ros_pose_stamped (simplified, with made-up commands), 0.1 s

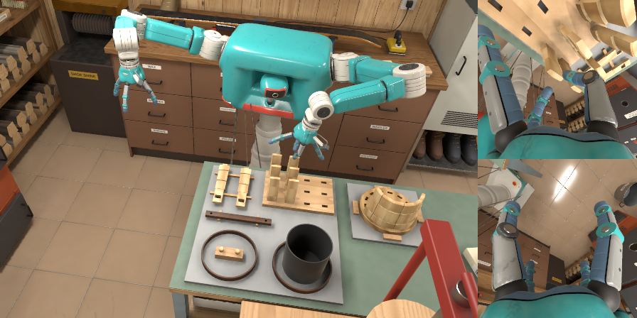R 441 -423 291, -1 -1 -100, -1 -100 1, 126, tips 0 -73 123, 72 0 123, 0 72 123, -72 0 123. L 405 150 162, 3 -23 -97, 99 12 0, 27, tips 0 20 123, 96 0 109, 0 -20 123, -96 0 109. Base. Camera 1431 164 1060, -71 -15 -69, -25 97 5
right_pose: {position: {x: 0.4412, y: -0.4228, z: 0.2908}, orientation: {x: 1.000, y: -0.004, z: -0.003, w: 0.004}}
right_gripper: {position: 0.1261}
right_thumb: {thumb_x: 0.0000, thumb_y: -0.0725, thumb_z: 0.1232}
right_index: {index_x: 0.0724, index_y: 0.0000, index_z: 0.1233}
right_middle: {middle_x: 0.0000, middle_y: 0.0724, middle_z: 0.1233}
right_ring: {ring_x: -0.0724, ring_y: 0.0000, ring_z: 0.1233}
left_pose: {position: {x: 0.4052, y: 0.1501, z: 0.1618}, orientation: {x: 0.660, y: 0.743, z: -0.075, w: 0.087}}
left_gripper: {position: 0.0270}
left_thumb: {thumb_x: 0.0000, thumb_y: 0.0201, thumb_z: 0.1230}
left_index: {index_x: 0.0960, index_y: 0.0000, index_z: 0.1088}
left_middle: {middle_x: 0.0000, middle_y: -0.0203, middle_z: 0.1230}
left_ring: {ring_x: -0.0959, ring_y: 0.0000, ring_z: 0.1086}
base: {forward: 0.0000, left: 0.0000, turn_left: 0.000}

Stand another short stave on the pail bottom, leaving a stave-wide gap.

right_pose: {position: {x: 0.4414, y: -0.4224, z: 0.2909}, orientation: {x: 1.000, y: -0.004, z: -0.003, w: 0.004}}
left_pose: {position: {x: 0.4052, y: 0.1511, z: 0.1555}, orientation: {x: 0.660, y: 0.743, z: -0.075, w: 0.088}}
left_gripper: {position: 0.0272}
left_thumb: {thumb_x: 0.0000, thumb_y: 0.0196, thumb_z: 0.1232}
left_index: {index_x: 0.0963, index_y: 0.0000, index_z: 0.1086}
left_middle: {middle_x: 0.0000, middle_y: -0.0196, middle_z: 0.1231}
left_ring: {ring_x: -0.0953, ring_y: 0.0000, ring_z: 0.1091}
